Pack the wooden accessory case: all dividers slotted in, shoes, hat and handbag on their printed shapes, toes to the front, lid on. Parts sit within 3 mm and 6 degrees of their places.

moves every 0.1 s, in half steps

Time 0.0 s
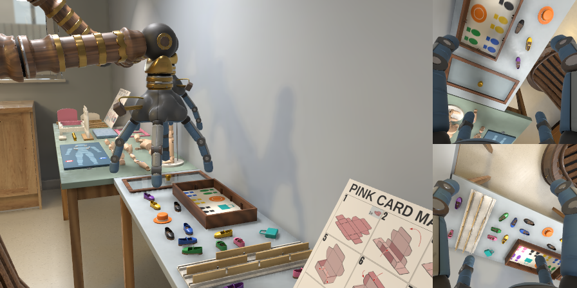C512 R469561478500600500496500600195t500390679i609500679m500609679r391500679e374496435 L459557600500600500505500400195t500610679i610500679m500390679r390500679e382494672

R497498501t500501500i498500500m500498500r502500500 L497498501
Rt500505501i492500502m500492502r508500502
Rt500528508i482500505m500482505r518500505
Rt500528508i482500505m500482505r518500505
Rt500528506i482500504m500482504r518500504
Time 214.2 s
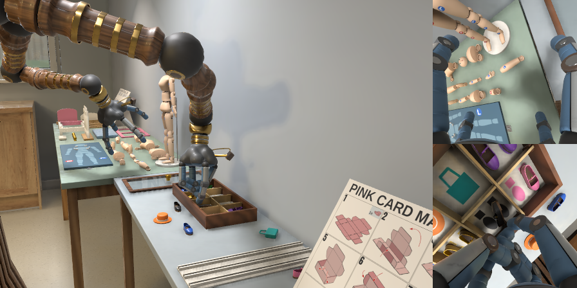C512 R485612565496595469410483460000t500535613i520500679m500492638r510499659e479497494 L404579683538578549570510430195t500610679i610500679m500390679r390500679e282511689

hold
R503494495505506503500
R508488491511512509500t500499508
R513484487517520515500
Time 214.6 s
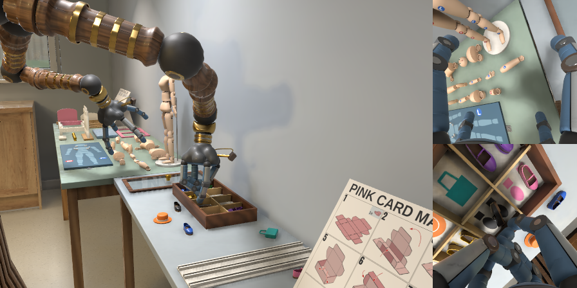C512 R486611564490596475408481465000t500535614i520500678m500492638r510499659e480498490 L404579683538578549570510430195t500610679i610500679m500390679r390500679e282511689

R516480484519524519500t500499506
R514482485516522516500
R509486489512516512500
R502492497508508507500t500499507
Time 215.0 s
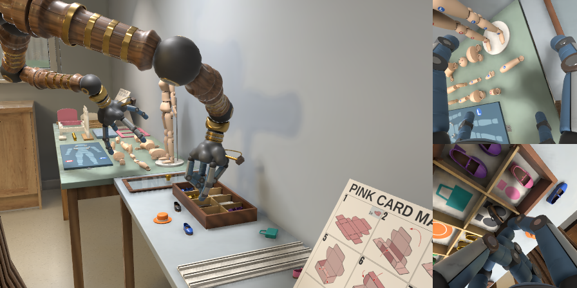C512 R488608562477597487406475476000t500535613i520500678m500492638r510499659e478500478 L404579683538578549570510430195t500610679i610500679m500390679r390500679e282511689

Rt500499508
hold
hold
Rt500499508i494500500r494501507
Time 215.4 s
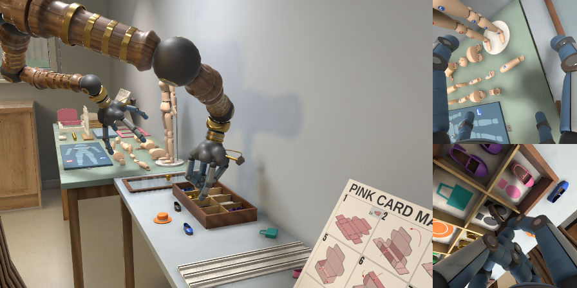C512 R488607563476596488406474477000t500535614i520500678m501492638r510498659e478501477 L404579683538578549571510430195t500610679i610500679m500390679r390500679e282511689

Rr486502511
Rt500499507i495500500r486501511
Rt500499506r485501510
Ri499500500r490500507
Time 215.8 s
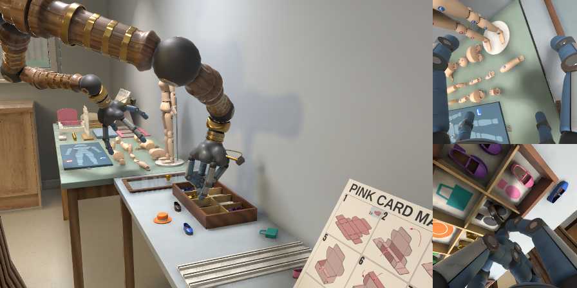C512 R488607563476596488406474477000t500535614i515500679m500492639r495500671e478501477 L404579683538578549570510430195t500610679i610500679m500390679r390500679e282511689

Rr492500506
Rt500500507r494500504
Rt500500508r495500503
Rr497500502
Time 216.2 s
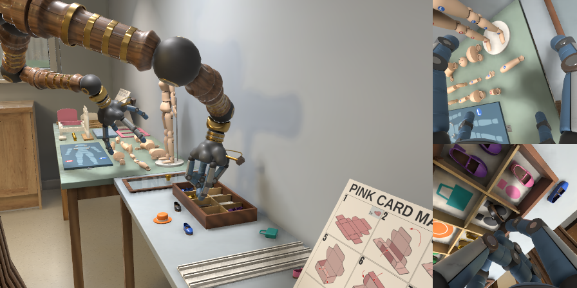C512 R488607563476596488406474477000t500535614i515500679m500492639r486500678e478501477 L404579683538578549570510430195t500610679i610500679m500390679r390500679e282511689

hold
hold
R498504499503504499500t500499506
R497510501507510497500
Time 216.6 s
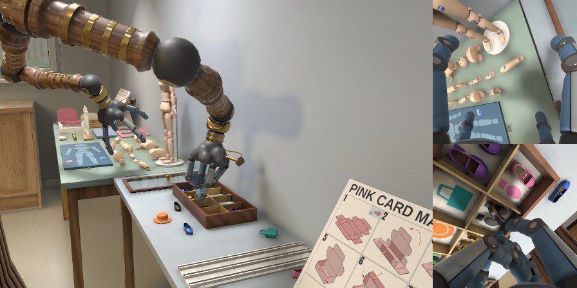C512 R488608563476597490406475478000t500535614i515500679m500492639r485500679e478501477 L404579683538578549570510430195t500610679i610500679m500390679r390500679e282511689

R496516500508512495500e495510485
R493520500508510498500e494512487
R494522499505506499500t500499507
R493522496t500500508
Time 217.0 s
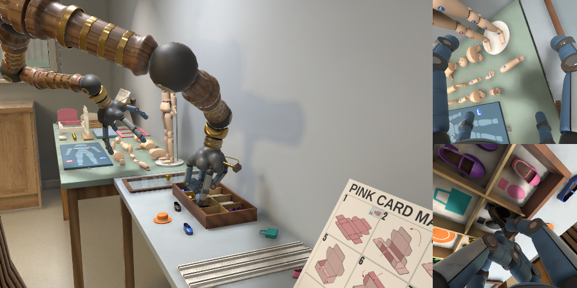C512 R487613564478597496404477483000t500535614i515500679m500492639r485500679e477504474 L404579683538578549570510430195t500610679i610500679m500390679r390500679e282511689

R495518497
R497512498
R497508498
R497506498t500499506
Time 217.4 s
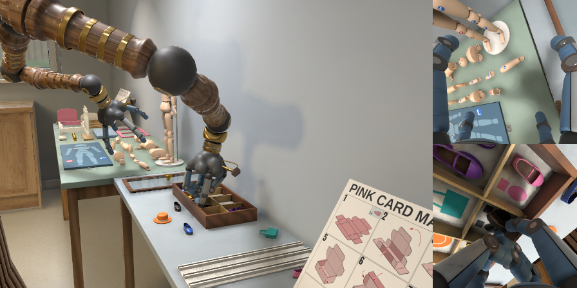C512 R487616564478597496404477483000t500535615i515500679m500493640r485500679e476506474 L404579683538578549570510430195t500610679i610500679m500390679r390500679e282511689

Rr501500500
Rr501499500
hold
Rt500499507r501498500
